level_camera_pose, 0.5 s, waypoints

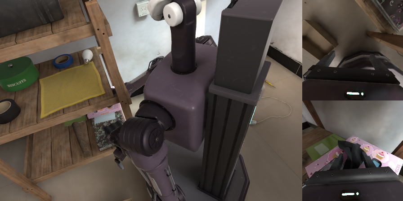R -480 959 1008, -77 47 44, 49 0 87, 60. L -249 976 538, 0 100 0, 53 0 85, 110. Base. Camera 1285, -9 71 69, 99 13 0
R380740502423547544549500587060 L438744385500600500553500585110 B500500500

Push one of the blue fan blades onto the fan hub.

R382737501423547544549500587060
